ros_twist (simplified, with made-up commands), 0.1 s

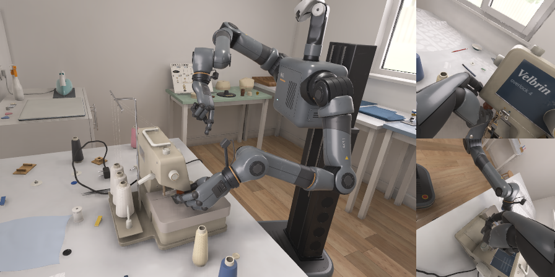R 517 145 1000, 41 -12 -91, -42 86 -30, 0, tips 35 77 95, 30 110 121, 6 40 65, -13 38 60. L 571 404 864, 69 -51 -51, -48 -85 21, 7, tips 15 -29 123, 25 -61 125, 6 -45 63, -14 -43 56. Base. Camera 605 1051 1312, -14 -91 -38, -99 12 6

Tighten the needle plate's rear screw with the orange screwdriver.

right_twist: {linear: {x: 0.000, y: 0.000, z: 0.000}, angular: {x: 0.00, y: 0.00, z: 0.00}}
right_gripper: {position: 0.000}
right_thumb: {thumb_x: 0.000, thumb_y: 0.000, thumb_z: 0.000}
right_index: {index_x: 0.000, index_y: 0.000, index_z: 0.000}
right_middle: {middle_x: 0.000, middle_y: 0.000, middle_z: 0.000}
right_ring: {ring_x: 0.000, ring_y: 0.000, ring_z: 0.000}
left_twist: {linear: {x: -0.004, y: -0.003, z: -0.006}, angular: {x: 0.00, y: 0.00, z: 0.00}}
left_gripper: {position: 0.000}
left_thumb: {thumb_x: 0.013, thumb_y: 0.007, thumb_z: 0.005}
left_index: {index_x: 0.000, index_y: 0.000, index_z: 0.000}
left_middle: {middle_x: 0.000, middle_y: 0.000, middle_z: 0.000}
left_ring: {ring_x: 0.000, ring_y: 0.000, ring_z: 0.000}
cmd_vel: {linear: {x: 0.000, y: 0.000}, angular: {z: 0.00}}
